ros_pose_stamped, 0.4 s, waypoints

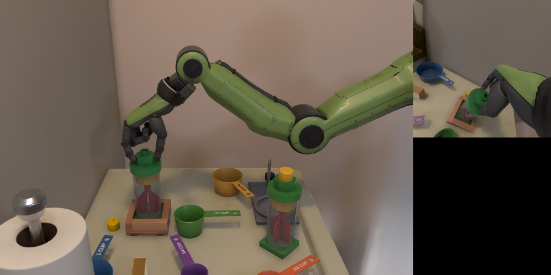R 721 -125 182, 0 9 -100, 100 -6 0, 20, tips 1 22 123, 17 71 125, 6 45 63, -10 43 56. Base. Camera 605 606 553, -2 -91 -41, -100 2 0
pose: {position: {x: 0.7214, y: -0.1254, z: 0.1816}, orientation: {x: -0.727, y: -0.685, z: -0.032, w: 0.032}}
gripper: {position: 0.0205}
thumb: {thumb_x: 0.0010, thumb_y: 0.0224, thumb_z: 0.1227}
index: {index_x: 0.0169, index_y: 0.0709, index_z: 0.1254}
middle: {middle_x: 0.0064, middle_y: 0.0448, middle_z: 0.0628}
ring: {ring_x: -0.0098, ring_y: 0.0428, ring_z: 0.0560}
base: {forward: 0.0000, left: 0.0000, turn_left: 0.000}

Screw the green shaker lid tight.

pose: {position: {x: 0.7212, y: -0.1313, z: 0.1814}, orientation: {x: -0.734, y: -0.677, z: -0.032, w: 0.035}}
gripper: {position: 0.0235}
thumb: {thumb_x: 0.0012, thumb_y: 0.0196, thumb_z: 0.1226}
index: {index_x: 0.0189, index_y: 0.0738, index_z: 0.1256}
middle: {middle_x: 0.0064, middle_y: 0.0446, middle_z: 0.0633}
ring: {ring_x: -0.0098, ring_y: 0.0413, ring_z: 0.0562}
